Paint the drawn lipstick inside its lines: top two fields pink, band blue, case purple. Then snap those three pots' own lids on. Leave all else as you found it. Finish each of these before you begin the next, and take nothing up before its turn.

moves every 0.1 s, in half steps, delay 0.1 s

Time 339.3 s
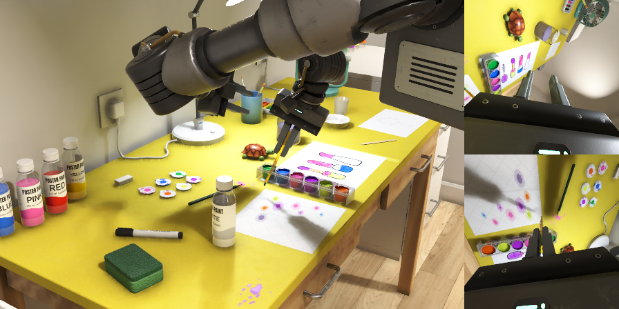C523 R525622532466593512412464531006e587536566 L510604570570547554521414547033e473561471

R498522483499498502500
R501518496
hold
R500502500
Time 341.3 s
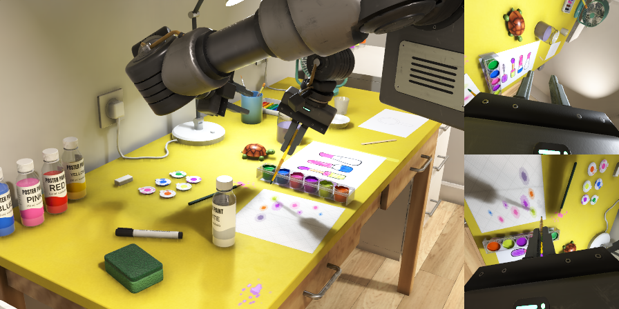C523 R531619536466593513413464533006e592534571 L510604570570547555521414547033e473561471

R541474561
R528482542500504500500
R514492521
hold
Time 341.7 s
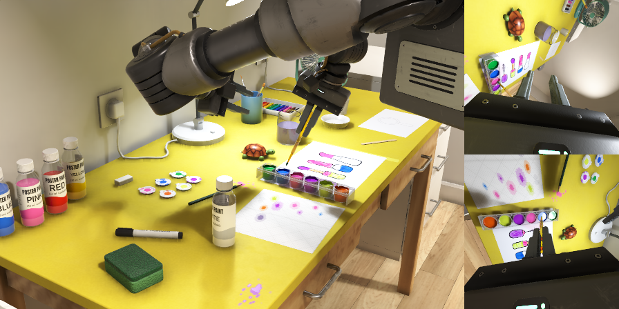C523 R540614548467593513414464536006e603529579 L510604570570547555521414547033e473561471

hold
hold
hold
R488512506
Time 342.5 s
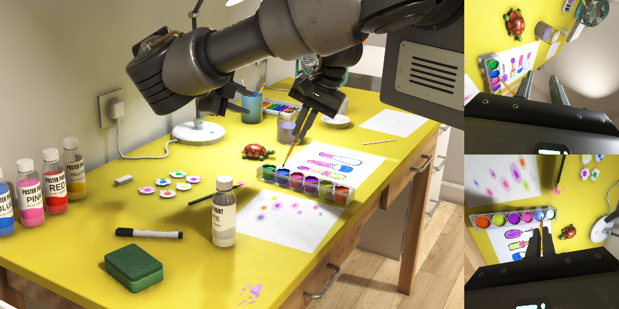C523 R537618550467594514414465536006e603532579 L510604570570547555521414547033e473561471

R501516496
R502502497
R506500499
R503500505
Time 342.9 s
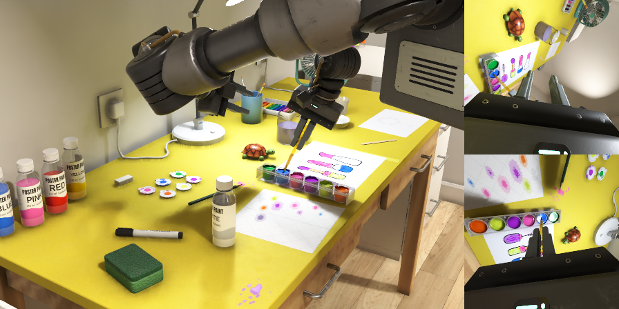C523 R537624550467593514414464536006e603536578 L510604570570547555521414547033e473561471

R501500508
R495498506
R492492501
R492464497e488468499
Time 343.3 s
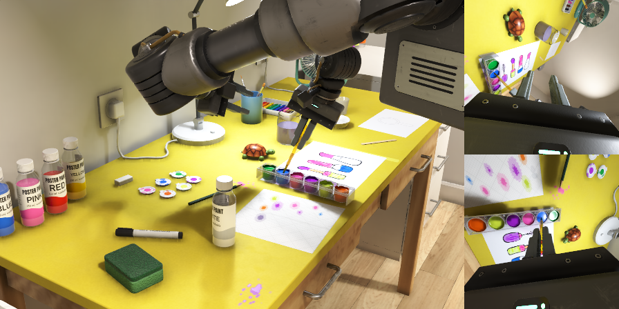C523 R537624551467593514414464536006e603536578 L510604570570547555521414547033e473561471

R502438501
R521450519500502500500
R541486538498504499500
R561516558498508499500
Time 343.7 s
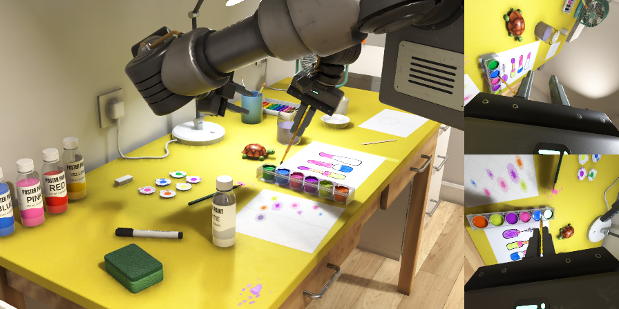C523 R537615552467593514414464536006e604529580 L509604569570546555521414547033e473561471

R571522569498508499500
R575524572500508500500
R574520571500508500500
R574520571500508500500
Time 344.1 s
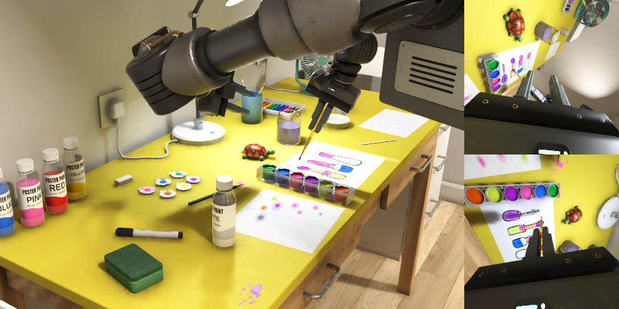C523 R550619564468594515416465541006e619531587 L510604570570547554521414547033e473561471

R575522572500510500500
R575524572500510500500
R572522570500508500500
R557516557501506498500
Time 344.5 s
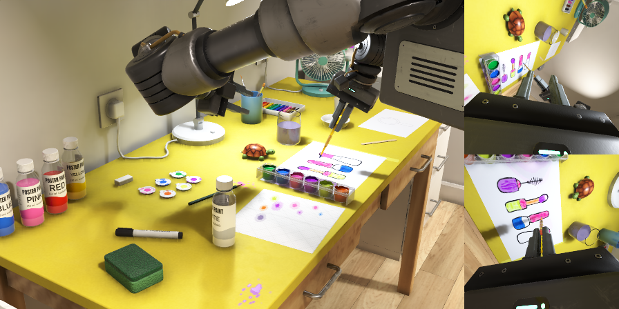C523 R565623578469594517419465546006e637533591 L510604570570547555521414547033e473561471

R540510539
R519504518500502500500
hold
hold
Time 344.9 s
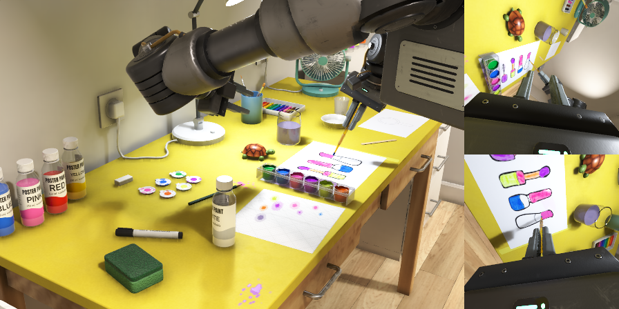C523 R574625587470594518420465548006e648533592 L510604570570547555521414547033e473561471

hold
hold
R498506499
R498510499
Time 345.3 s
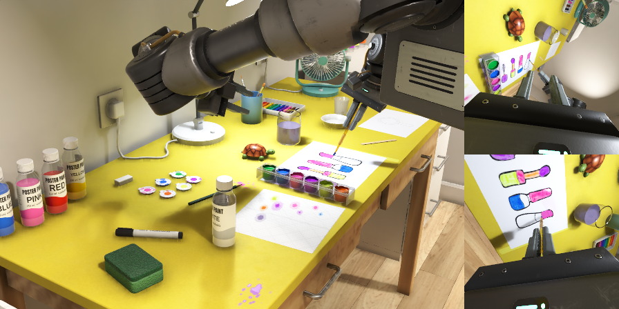C523 R574625587470594518420465549006e648534592 L510604570570547555521414547033e473561471

hold
R500504500
hold
hold
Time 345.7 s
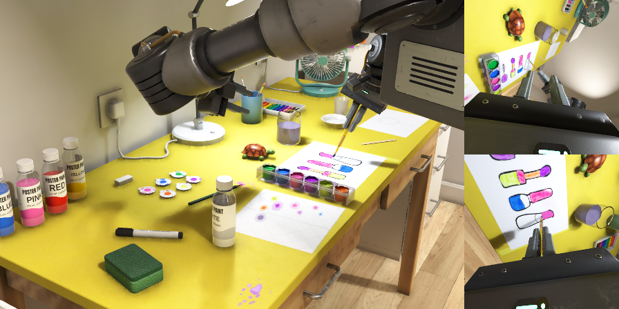C523 R574626586470594518420465549006e648534592 L510604569570547555521414547033e473561471

hold
R505502497
R512502492
R518502486
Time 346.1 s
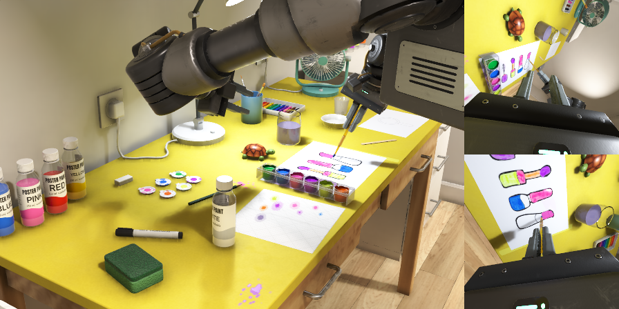C523 R574626586470594518420465548006e648534592 L510604570570547555521414547033e473561471

R520502485e509494502
R514502488
R507500495
R503494500
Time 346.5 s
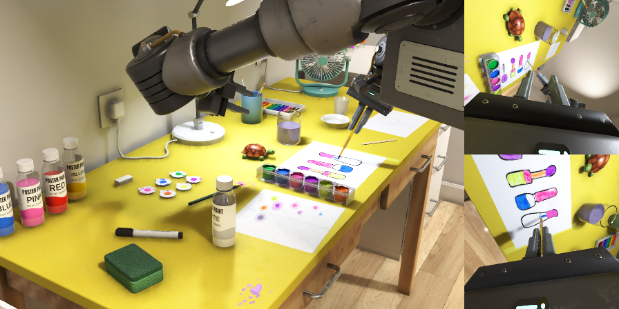C523 R577626584469593518420464548006e650534592 L510604570570547555521414547033e473561471

R499488502
R484490508
R471498510
R474504510
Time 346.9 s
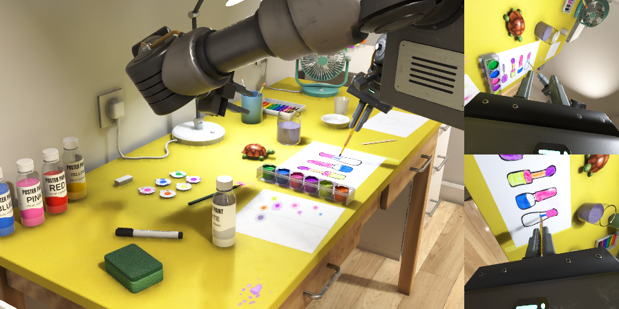C523 R576625584470594518420465549006e649533592 L510604570570547555521414547033e473561471

R488504506
R499506502
R501508498
hold
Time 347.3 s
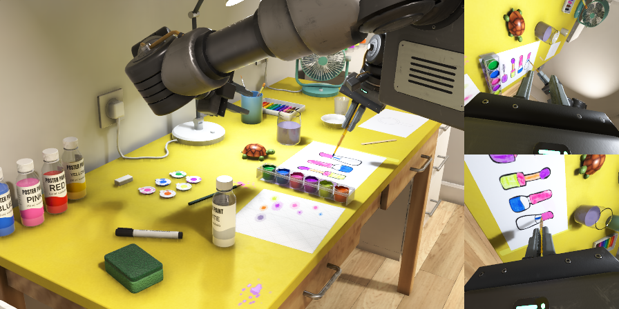C523 R573626586470594518420465549006e646533592 L509604570570547555521414547033e473561471

R501502498
R507502495
R512502492
R516502487
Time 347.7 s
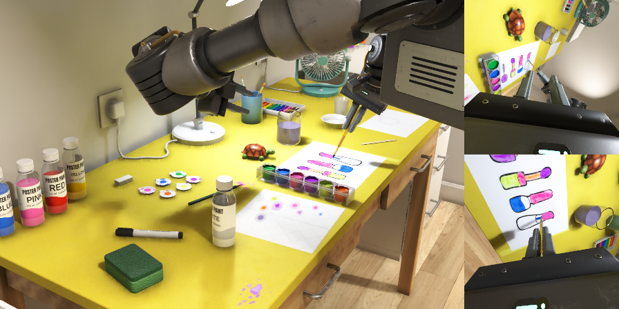C523 R573626586470593518420465548006e647534592 L509604570570547555521414547033e473561471

R518502486
R513502490
R507500495
R501494498
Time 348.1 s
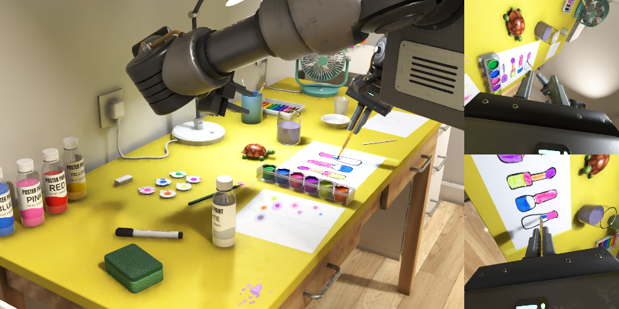C523 R576626583469593518420464548006e649534592 L510604570570547555521414547033e473561471

R499488502
R485490509
R474498513
R477504513
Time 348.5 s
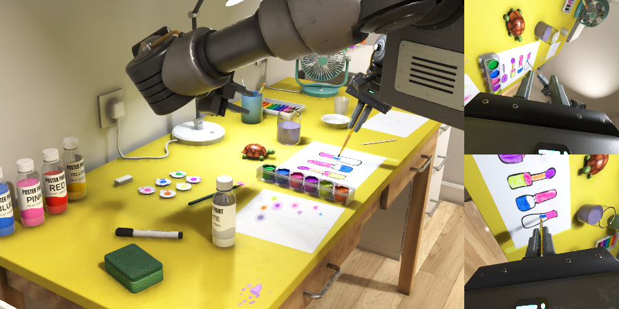C523 R575625584470594518420465549006e648533592 L510604570570547555521414547033e473561471

R488504506
R499506502
R501508498
hold
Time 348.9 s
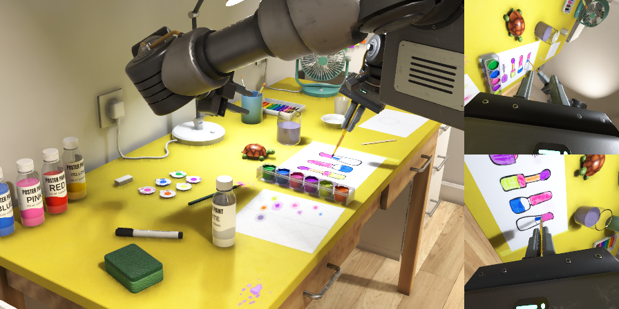C523 R572626585470594518420465549006e646534592 L509604570570547554521414547033e473561471

R501502498
R504502495
R510502490
R516502487
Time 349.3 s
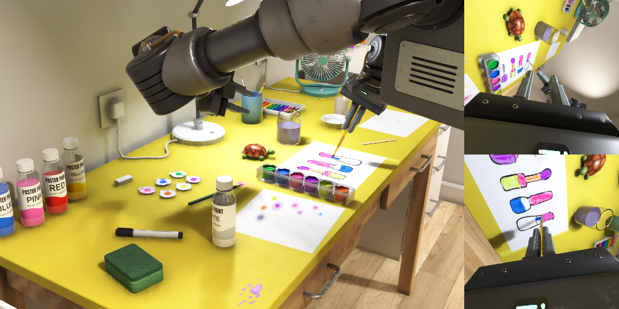C523 R573626585470593519420464548006e646534592 L510604570570547555521414547033e473561471

R516502487
R510502490
hold
hold
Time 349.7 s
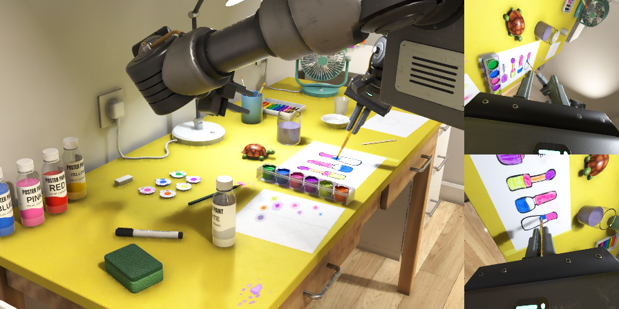C523 R575626583469593518420464548006e648534592 L510604570570547555521414547033e473561471

hold
hold
hold
R502500501
